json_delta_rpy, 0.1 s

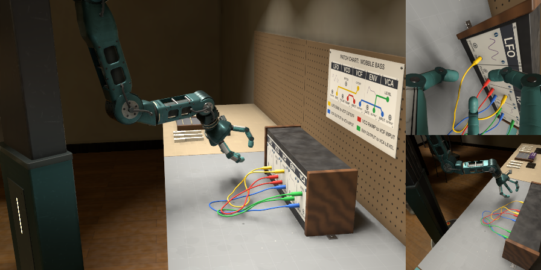R 547 -102 107, 55 -49 -68, -17 -86 48, 57, tips 0 -36 143, 32 18 144, -32 19 144. Base. Camera -482 -1096 576, 62 73 -27, 76 -65 -2

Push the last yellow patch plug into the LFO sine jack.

{"arm": {"position": {"x": -12.6, "y": 8.9, "z": 17.0}, "rotation": {"roll": 0.2, "pitch": 0.5, "yaw": 0.0}, "grip": 0.42}}
